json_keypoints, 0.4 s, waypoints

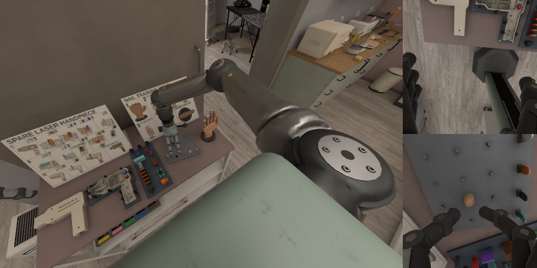R 588 -164 70, -4 1 -100, -94 33 5, 23, tips 0 -22 145, 23 103 129, 0 20 147, -23 102 129. L 427 339 390, 0 0 -100, 0 -100 0, 126, tips 0 76 145, 23 -74 147, 0 -74 147, -23 -74 147. Base. Head -35 53. Camera 116 -41 745, 49 -34 -80, -57 -82 0
{"right": {"points": [592.8, -165.9, 190.3, 608.0, -171.6, 69.4, 567.1, -157.1, 71.4], "thumb": [0.0, -21.6, 144.7], "index": [23.0, 102.8, 129.1], "middle": [0.0, 19.6, 146.6], "ring": [-23.0, 102.0, 129.0]}, "left": {"points": [426.9, 339.6, 510.3, 426.7, 266.4, 390.4, 426.8, 412.5, 390.2], "thumb": [0.0, 75.8, 144.9], "index": [23.0, -74.1, 146.5], "middle": [0.0, -74.1, 146.5], "ring": [-23.0, -74.1, 146.5]}, "base": [0.0, 0.0, 0.000], "head": [-0.609, 0.926]}

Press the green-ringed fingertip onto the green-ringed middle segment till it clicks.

{"right": {"points": [591.9, -166.4, 157.5, 607.8, -171.3, 36.7, 566.4, -157.1, 38.6], "thumb": [0.0, -21.1, 144.7], "index": [23.0, 102.2, 128.8], "middle": [0.0, 19.9, 146.7], "ring": [-23.0, 101.9, 129.3]}, "left": {"points": [426.9, 339.6, 510.2, 426.8, 266.5, 390.2, 426.8, 412.6, 390.1]}, "base": [0.0, -0.2, 0.000]}
